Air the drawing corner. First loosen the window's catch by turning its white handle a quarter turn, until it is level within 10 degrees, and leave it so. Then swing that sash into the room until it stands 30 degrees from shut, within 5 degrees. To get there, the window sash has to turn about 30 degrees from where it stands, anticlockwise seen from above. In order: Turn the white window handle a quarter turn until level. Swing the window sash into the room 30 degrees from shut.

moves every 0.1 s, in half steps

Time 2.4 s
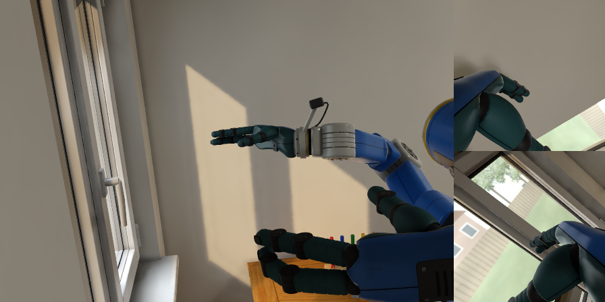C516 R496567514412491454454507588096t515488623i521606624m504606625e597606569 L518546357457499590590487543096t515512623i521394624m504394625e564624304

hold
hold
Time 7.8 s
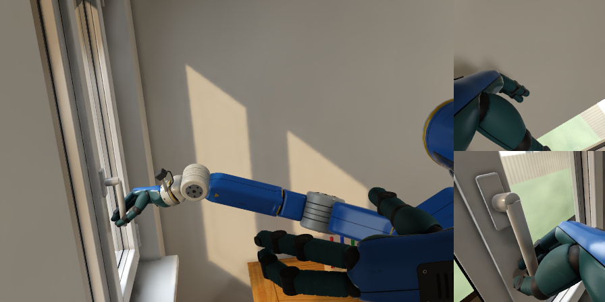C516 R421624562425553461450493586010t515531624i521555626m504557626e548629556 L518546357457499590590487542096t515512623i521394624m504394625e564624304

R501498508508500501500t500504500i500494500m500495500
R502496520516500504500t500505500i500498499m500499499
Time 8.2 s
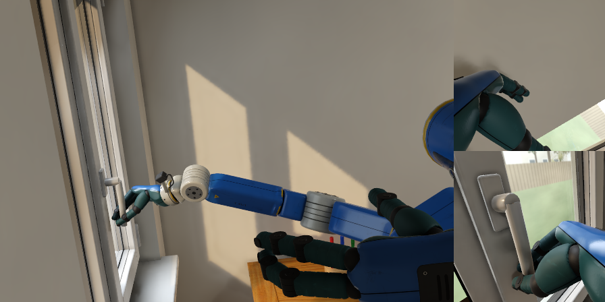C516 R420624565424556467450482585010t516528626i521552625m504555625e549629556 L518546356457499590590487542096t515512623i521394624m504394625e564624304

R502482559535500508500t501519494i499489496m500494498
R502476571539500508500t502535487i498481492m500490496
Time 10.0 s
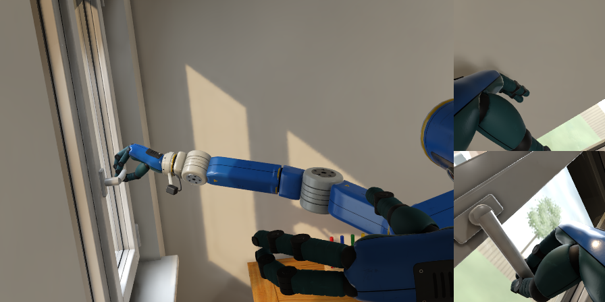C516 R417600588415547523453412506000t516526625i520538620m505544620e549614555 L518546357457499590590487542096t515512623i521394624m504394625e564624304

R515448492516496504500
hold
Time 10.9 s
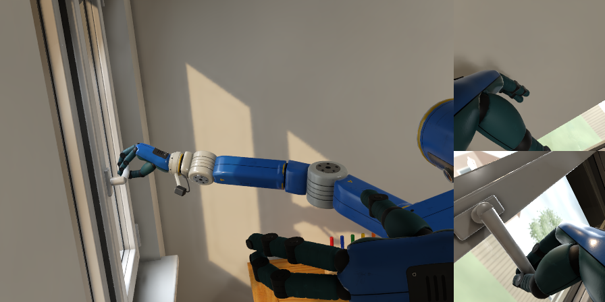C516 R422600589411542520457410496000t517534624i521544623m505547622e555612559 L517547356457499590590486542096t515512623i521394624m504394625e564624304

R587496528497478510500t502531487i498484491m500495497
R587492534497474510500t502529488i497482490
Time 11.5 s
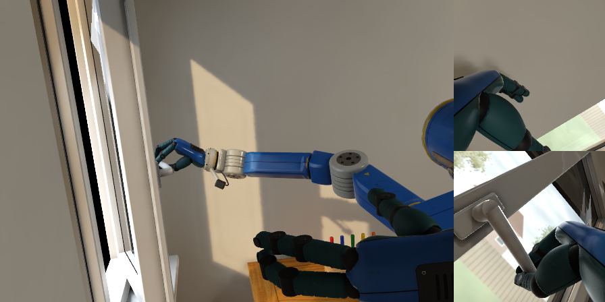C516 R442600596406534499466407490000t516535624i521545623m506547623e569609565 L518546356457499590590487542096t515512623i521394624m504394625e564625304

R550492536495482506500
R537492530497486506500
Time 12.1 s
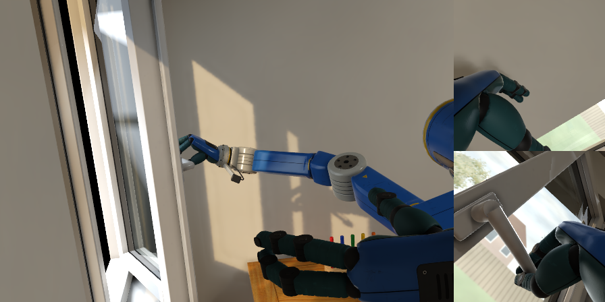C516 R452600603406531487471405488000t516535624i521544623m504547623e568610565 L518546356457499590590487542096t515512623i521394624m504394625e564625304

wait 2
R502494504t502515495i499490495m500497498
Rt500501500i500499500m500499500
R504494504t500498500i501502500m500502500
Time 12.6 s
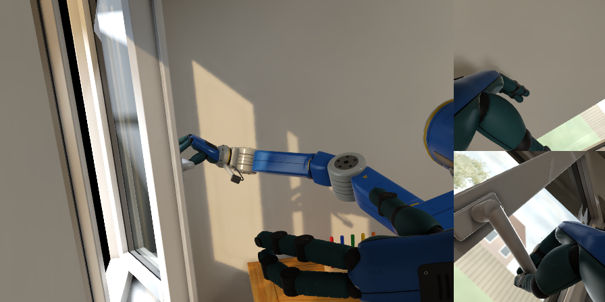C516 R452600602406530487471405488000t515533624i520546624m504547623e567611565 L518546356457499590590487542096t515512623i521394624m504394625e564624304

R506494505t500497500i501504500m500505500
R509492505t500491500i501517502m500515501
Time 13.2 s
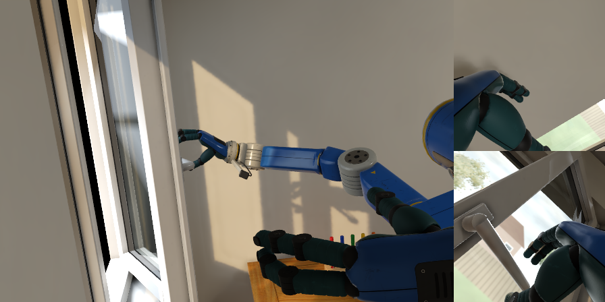C516 R459597604405530487471405488057t516508624i522580625m504579625e575608567 L518546357457499590590487542096t515512623i521394624m504394625e564625304

R593468512
R603464513t500503500i500501500
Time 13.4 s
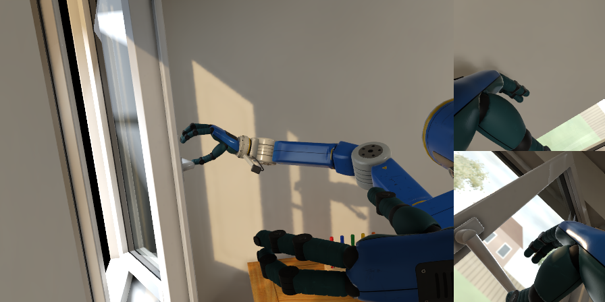C516 R466595605405530488471405489057t515510624i521581626m504582625e583606569 L518546357457499590590487542096t515512623i521394624m504394625e564625304

R601466513
R585470510i500501500
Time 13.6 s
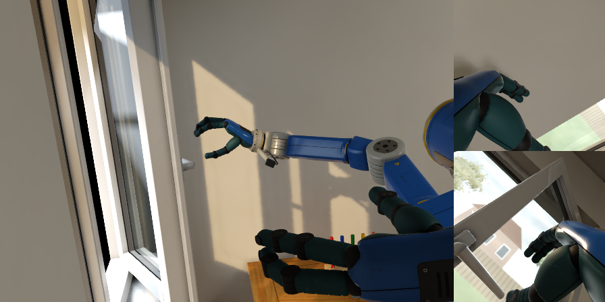C516 R479591607405530488471405489056t515511624i521582626m504582625e592604569 L518546357457499590590487542096t515512623i521394624m504394625e564625304

R566476507
R538486502
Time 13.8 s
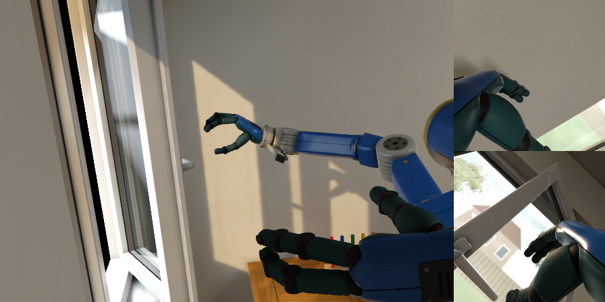C516 R484589608405530488471405489056t515511624i521582626m504583625e598603569 L518546357457499590590487542096t515512623i521394624m504394625e564625304

hold
hold
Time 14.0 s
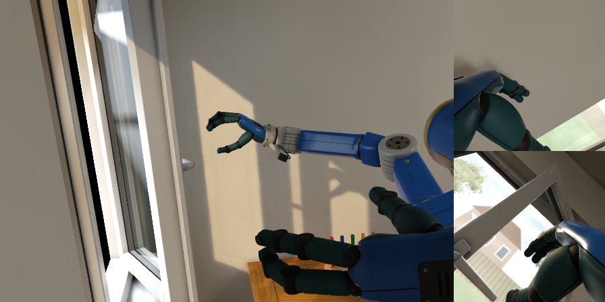C516 R485589608405530487471405488056t515511624i521582626m504583625e600602569 L518546357457499590590487542096t515512623i521394624m504394625e564625304

hold
hold
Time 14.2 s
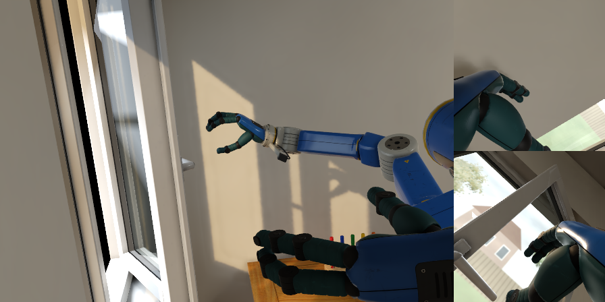C516 R485589608405530487471405488056t515511624i521582626m504583625e600602569 L518546357457499590590487542096t515512623i521394624m504394625e564625304

hold
hold
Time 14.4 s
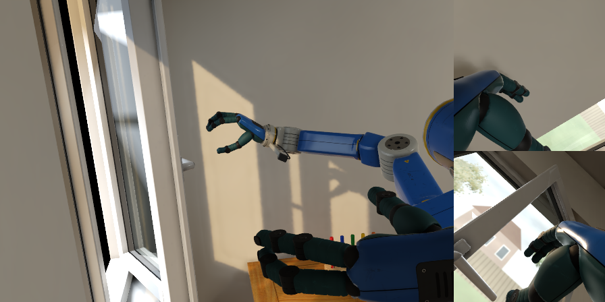C516 R485589608405530487471405488056t515511624i521582626m504583625e600602569 L518546357457499590590487542096t515512623i521394624m504394625e564625304

hold
R502496498
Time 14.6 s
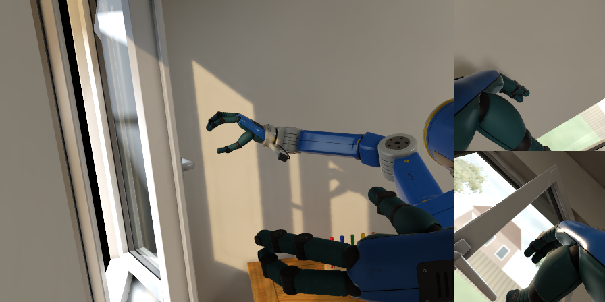C516 R485589608405530487471405488056t515511624i521582626m504583625e600602569 L518546357457499590590487542096t515512623i521394624m504394625e564625304

hold
hold
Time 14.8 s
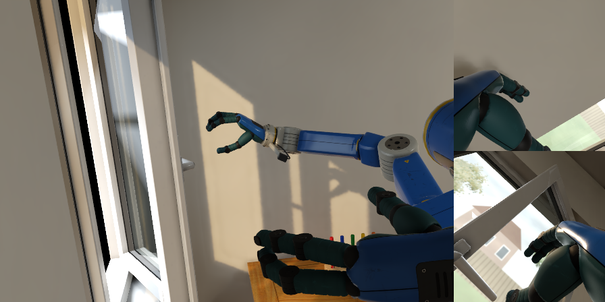C516 R485589608405530487471405488056t515511624i521582626m504583625e600602569 L518546357457499590590487542096t515512623i521394624m504394625e564624304

done
